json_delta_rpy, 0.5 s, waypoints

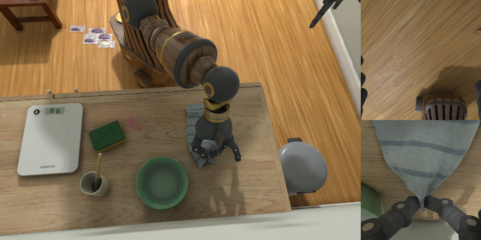R 714 -534 57, 26 -33 -91, 67 74 -8, 1, tips 0 -9 145, 23 78 145, 0 9 146, -23 78 145. L 699 237 -9, 0 0 -100, 0 -100 0, 126, tips 0 76 145, 23 -74 147, 0 -74 147, -23 -74 147. Camera 752 -718 713, -23 30 -93, 76 65 2

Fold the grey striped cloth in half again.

{"right": {"position": {"x": -33.0, "y": 14.4, "z": 7.9}, "rotation": {"roll": -11.3, "pitch": -10.7, "yaw": -22.2}, "grip": 0.00, "thumb": {"thumb_x": 0.0, "thumb_y": 12.2, "thumb_z": -5.6}, "index": {"index_x": 0.0, "index_y": -0.3, "index_z": 0.2}, "middle": {"middle_x": 0.0, "middle_y": -17.8, "middle_z": -7.8}, "ring": {"ring_x": 0.0, "ring_y": 0.1, "ring_z": -0.2}}, "left": {"position": {"x": -0.1, "y": 0.0, "z": -0.2}}}
